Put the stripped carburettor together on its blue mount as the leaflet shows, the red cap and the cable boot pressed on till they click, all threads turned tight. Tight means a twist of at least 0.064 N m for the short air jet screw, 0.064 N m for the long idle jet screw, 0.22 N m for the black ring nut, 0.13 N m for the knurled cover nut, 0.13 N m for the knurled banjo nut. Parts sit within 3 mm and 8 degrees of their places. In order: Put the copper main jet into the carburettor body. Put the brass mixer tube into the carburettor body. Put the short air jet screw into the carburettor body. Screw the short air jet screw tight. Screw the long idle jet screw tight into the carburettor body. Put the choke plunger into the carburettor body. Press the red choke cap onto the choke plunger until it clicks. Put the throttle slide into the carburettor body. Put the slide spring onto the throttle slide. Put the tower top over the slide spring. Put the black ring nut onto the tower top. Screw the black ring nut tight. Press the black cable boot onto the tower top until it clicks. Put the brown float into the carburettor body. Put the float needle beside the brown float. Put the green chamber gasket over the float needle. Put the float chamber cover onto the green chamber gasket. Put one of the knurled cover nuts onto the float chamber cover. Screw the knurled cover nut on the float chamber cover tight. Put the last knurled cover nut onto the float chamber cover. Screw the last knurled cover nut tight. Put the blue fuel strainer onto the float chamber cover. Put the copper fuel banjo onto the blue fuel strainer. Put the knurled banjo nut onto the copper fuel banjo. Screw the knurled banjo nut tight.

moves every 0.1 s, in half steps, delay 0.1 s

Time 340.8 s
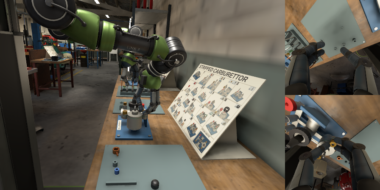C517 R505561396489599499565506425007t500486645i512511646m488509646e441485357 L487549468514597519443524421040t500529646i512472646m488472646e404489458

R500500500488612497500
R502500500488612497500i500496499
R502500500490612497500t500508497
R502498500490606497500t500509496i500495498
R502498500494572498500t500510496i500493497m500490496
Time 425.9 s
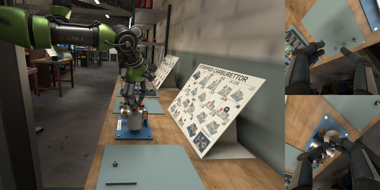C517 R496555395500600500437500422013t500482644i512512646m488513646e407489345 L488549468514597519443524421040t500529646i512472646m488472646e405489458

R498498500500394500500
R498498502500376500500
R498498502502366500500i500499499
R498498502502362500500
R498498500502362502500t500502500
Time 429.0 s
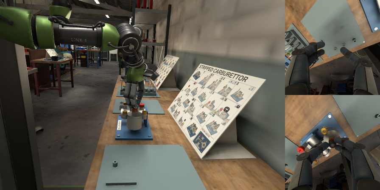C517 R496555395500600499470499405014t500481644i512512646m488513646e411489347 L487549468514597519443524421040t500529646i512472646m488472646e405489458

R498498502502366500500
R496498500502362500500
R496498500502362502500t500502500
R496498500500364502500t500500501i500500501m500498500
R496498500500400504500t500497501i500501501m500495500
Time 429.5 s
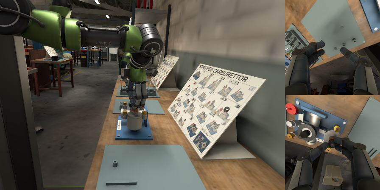C517 R496555395502600500568499427014t500482645i512513645m488513646e426488353 L488549468514597519443524421040t500529646i512472646m488472646e404489458

R496498500500448504500i500503501
R496500500t500503499i500499500m500498499
R496502500500500500500t500509497i500495498m500495497
R498500500500538500500t500513496i500491497m500492496
R498500500500584500500t500509497
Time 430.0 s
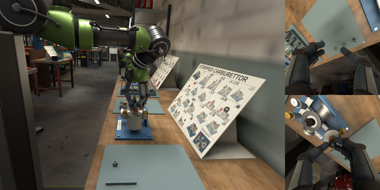C517 R496555395500600500579500439010t500484644i512512646m488511646e429488354 L487549468514597519443524421040t500529646i512472646m488472646e404489458

R500500500500620500500t500506499i500495499m500494498
R500498500500634500500i500496499
R500498500500636500500t500507497i500495498m500493497
R500500500500636498500t500509497i500494498m500492497
R500500500500630498500t500510495i500493497m500491496
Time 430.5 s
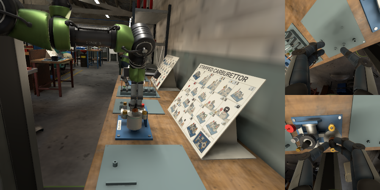C517 R496555395499600499491499400010t500484644i512512646m488511646e414489348 L487549468514597519443524421040t500529646i512472646m488472646e404489458

R500498498500624496500t500510496
R502498500502598496500t500511496
R502498500502556496500
Rt500505499i500496499m500495499
R500496498t500499500i500499500m500499500
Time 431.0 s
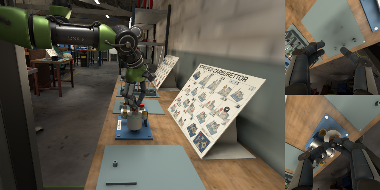C517 R496555395500600500433500426010t500485644i512512646m488511646e407489345 L487549468514597519443524421040t500529646i512472646m488472646e405489458

R500496498500480500500t500498500i500501500m500501500
R498496500500440500500t500498499
R498498500500404500500
R498498500500380500500t500499500
R498498502500368500500m500500499
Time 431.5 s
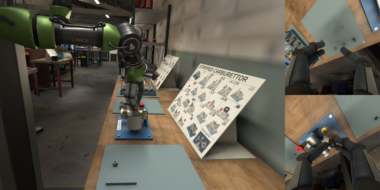C517 R496555395500600499474499403014t500482644i512513646m488513646e411489347 L487549468514597519443524421040t500529646i512472646m488472646e405489458

R496498502502362500500
R496498502502360502500
R496498500502360502500t500502500
R496496500502372504500t500502501i500497501m500497501
R496498500502412504500t500499501
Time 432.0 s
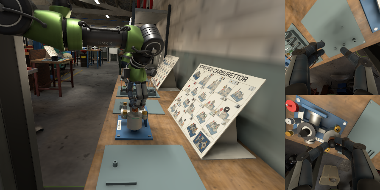C517 R496555395502600500572499430014t500482645i512513646m488513646e427488353 L488549468514597519443524421040t500529646i512472646m488472646e404489458

Rt500497501i500496501m500496501
R496500500t500501500i500499499m500499499
R496500502500508502500t500506498i500496498m500497498
R496500502500552500500t500511496i500492496m500493496
R498500502500596500500t500512495i500490495m500491496
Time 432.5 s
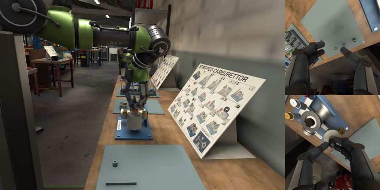C517 R496555395500600500577500436011t500483644i512511646m488511646e429488354 L488549468514597519443524421040t500529646i512472646m488472646e404489458

R498500502500626500500t500510496i500490496
R500498502500634500500m500491497
R500498500502636498500
R500498500502636498500
R500498500502630498500
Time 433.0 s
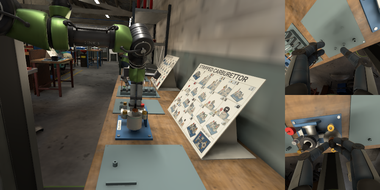C517 R496555395499600499485499401009t500484644i512511646m488510646e413489348 L487549468514597519443524421040t500529646i512472646m488472646e404489458

R502498500500620498500
R502498500502586496500
R502498502502544496500
hold
R502498500
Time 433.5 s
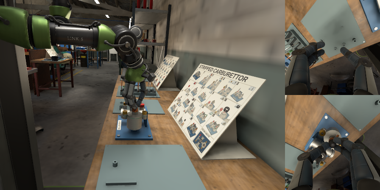C517 R496555395500600500432500426009t500484644i512511646m488510646e407488345 L487549468514597519443524421040t500529646i512472646m488472646e405489458

hold
Rt500508498i500492497m500492497
R502496500t500503499i500497499m500497499
R502496500500498500500t500499500i500501500m500501500
R500496500500468500500t500498500i500502500m500502500
R498496500500428500500t500498500
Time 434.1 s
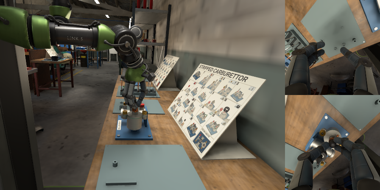C517 R496555395500600500433500426012t500483644i512513647m488512647e407489345 L487549468514597519443524421040t500529646i512472646m488472646e405489458

R498498500500394500500
R498498500500376500500
R498498502502366500500
R496498502502362502500
R496498500502360502500
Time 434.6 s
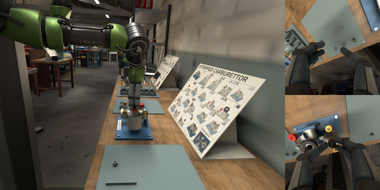C517 R496555395501600499512499401015t500481644i512513647m488513646e418489350 L488549468514597519443524421040t500529646i512472646m488472646e404489458

R496498500502360502500
R496496502502382504500t500503501i500495500m500495500
R496498502502428504500t500498501
R496498500500468504500i500495500m500501500
R496500500t500503499i500497499m500498499
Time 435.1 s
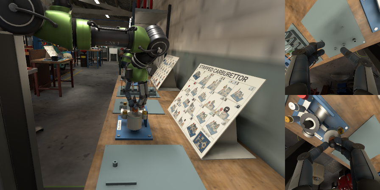C517 R496555395501600500582499443013t500481645i512512647m488510647e430488354 L488549468514597519443524421040t500529646i512472646m488472646e404489458

R496500502502518502500t500509497i500494497m500494497
R496500502502566500500t500513495i500490495m500490496
R498500502500608500500
R498498502500630500500i500490496m500490496
R500498502502634500500
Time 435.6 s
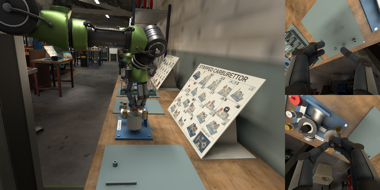C517 R496555395500600499551499414009t500484644i512511646m488510646e422489351 L487549468514597519443524421040t500529646i512472646m488472646e404489458

R500498502502636498500
R500498500500634498500
R500498500500628498500
R502498500502612496500
R502498502502572496500
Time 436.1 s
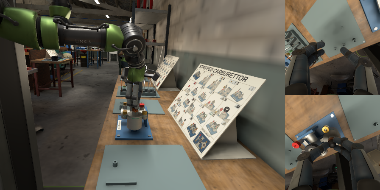C517 R496555395499600499451498413009t500483644i512510646m488509646e408489346 L487549468514597519443524421040t500529646i512472646m488472646e404489458

R502496500502534496500t500507498i500493498m500494498
R502496500t500502499i500498499m500498499
R502496500500492500500t500499500i500501500m500501500
R500496500500456500500t500498500i500502500m500502500
R500496500500418500500t500497500
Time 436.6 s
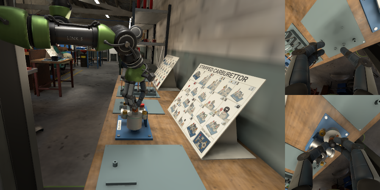C517 R496555395500600500435500424013t500482644i512513647m488512647e407489345 L487549468514597519443524421040t500529646i512472646m488472646e405489458

R498498500500388500500t500498500
R498498502500372500500t500499500i500500499m500500499
R498498502502364500500t500503500
R498498502502360502500t500504500
R496498502502360502500t500503500
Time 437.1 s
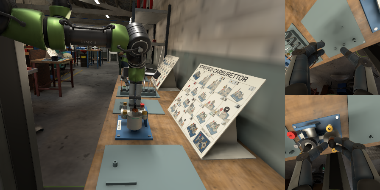C517 R496555395501600499519498402014t500481644i512513646m488513646e419489350 L488549468514597519443524421040t500529646i512472646m488472646e405489458

R494496500502362504500t500498501i500499501m500501501
R494498500502394504500i500496501
R496498500502442504500
R496500500
Rt500504499i500496498m500496499
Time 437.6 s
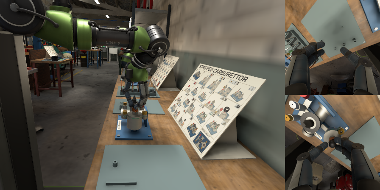C517 R496555395501600500583499444016t500480645i512512648m488514647e430488354 L488549468514597519443524421040t500529646i512472646m488472646e404489458

R496500500500532502500t500509497i500493496m500493497
R496500500500580500500t500513495i500489495m500490496
R496500500500618500500
R498498502500634500500
R498498500502638500500
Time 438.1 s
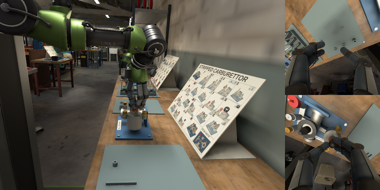C517 R496555395500600499546499411010t500484644i512510646m488511646e421489351 L488549468514597519443523421040t500529646i512472646m488472646e404489458

R500498500502638498500
R500498500502632498500
R500498500502626498500
R500496500502602496500
R502496502502562496500
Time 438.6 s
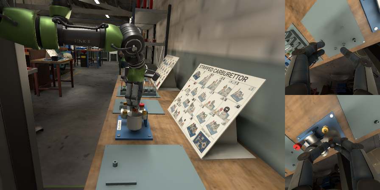C517 R496555395499600499447498415010t500484644i512510646m488511646e408489345 L487549468514597519443524421040t500529646i512472646m488472646e404489458

Rt500508497i500492497m500494498
Rt500506498i500493497m500495498
R500498500t500507498i500492497m500493497
Rt500508497i500491496m500491496
Rt500505498i500495498m500495498
R500496500t500501500i500499500m500499500
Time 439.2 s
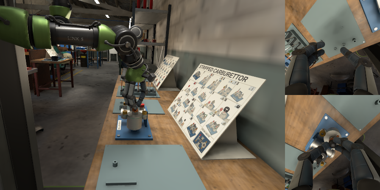C517 R496555395500600500432500426010t500484644i512510646m488512646e407488345 L488549468514597519443524421040t500529646i512472646m488472646e405489458

R500494500500482500500t500499500i500501500m500502500
R498496500500444500500t500497500i500503500m500503500
R496498500500408500500
R496498502500384500500m500501500
R496498502502372500500t500501500i500501500m500501500
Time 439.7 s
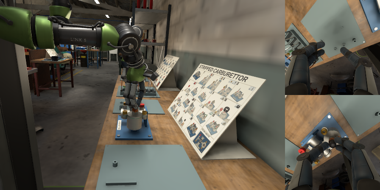C517 R496555395500600499465499407016t500481644i512513647m488515646e411489347 L488549468514597519443524421040t500529646i512472646m488472646e405489458

R496498502502366500500t500501500i500503500m500502500
R496498500502362502500t500501501i500504500
R496498500500362502500m500502500
R496498498500370502500t500502501i500495500m500496500
R496498498500412502500t500504500i500495500
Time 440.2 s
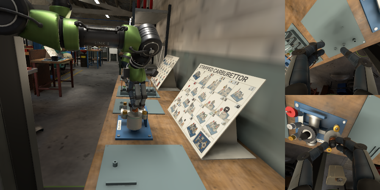C517 R496555395501600500564499423018t500482645i512517647m488517646e427488353 L488549468514597519443524421040t500529646i512472646m488472646e404489458

R496500500500456502500t500505500i500494500
R498502498498488502500t500499500i500497500m500495500
R498502498498506502500t500503498i500496498m500498499
R498502498498548502500t500508497i500493497m500495498
R498500500500594500500t500513495i500490496m500492497
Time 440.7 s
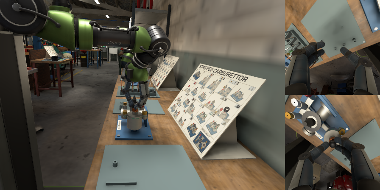C517 R496555395500600500581500442012t500484645i512512647m488513646e429488354 L487549468514597519443524421040t500529646i512472646m488472646e404489458

R498500500500624500500t500513495m500492497
R498500500500636500500
R498500498500638500500i500494497m500490496
R496498498500638498500i500495498
R494498498502632498500i500497499m500487495
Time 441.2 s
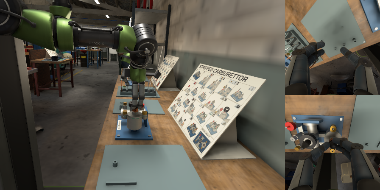C517 R497555395499600499498499400008t500486644i512507645m488515647e414489348 L488549468514597519443523421040t500529646i512472646m488472646e404489458

R492498498502624498500i500500499
R494498500502592498500i500502501
hold
R494496502502518498500
Rt500511496m500485494
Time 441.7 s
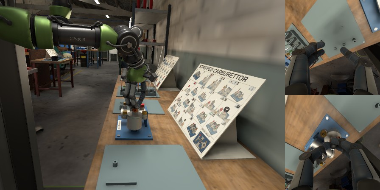C517 R497555395500600500433500426006t500487644i512504644m488515647e407489345 L488549468514597519443524421040t500529646i512472646m488472646e404489458

R494498502
Rt500510496m500486494
Rt500504499i500501501m500493498
Rt500499500i500501500m500501500
Rt500498500i500502500m500501500
Rt500497500i500504500m500502500
Rt500496500i500506501m500503500
Ri500506501
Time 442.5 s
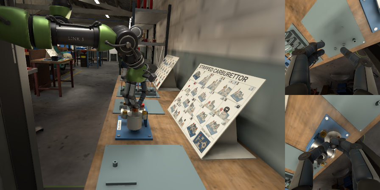C517 R497555395500600500432500426010t500484645i512505644m488518647e407489345 L488549468514597519443524421040t500529646i512472646m488472646e404489458

Rt500500499i500506501
Ri500506501
Rt500501500i500507501
R492498502498498500500
R490498501498470500500i500507502
R486496503498432500500
R490496501500398500500
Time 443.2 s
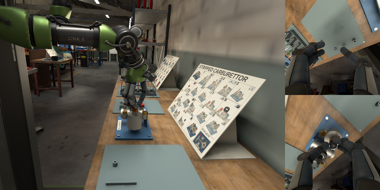C517 R496555395500600499440500420017t500482645i512513645m488520647e408489345 L487549468514597519443524421040t500529646i512472646m488472646e404489458

R494498502502384500500
R498498500502378500500i500499500
R500498498502378500500t500501499i500497499
R500498496500376502500i500495499
R498498496500378502500i500494499
